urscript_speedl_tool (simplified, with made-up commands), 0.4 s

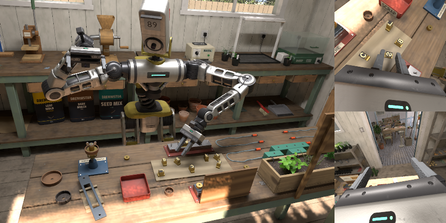R -265 320 855, 30 21 -93, -94 -8 -32, 110. L 126 720 923, -51 74 -44, -66 0 75, 30. Base. Camera 1616, 4 48 87, 100 -9 0

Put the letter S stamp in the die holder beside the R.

right: speedl(in_tool([0.000, 0.000, 0.000, 0.00, 0.00, 0.00]), a=5)
right: rq_move(0)
left: speedl(in_tool([-0.008, -0.002, 0.012, 0.00, 0.00, 0.00]), a=5)
left: rq_move(185)
set_base([0.000, 0.000, 0.000])
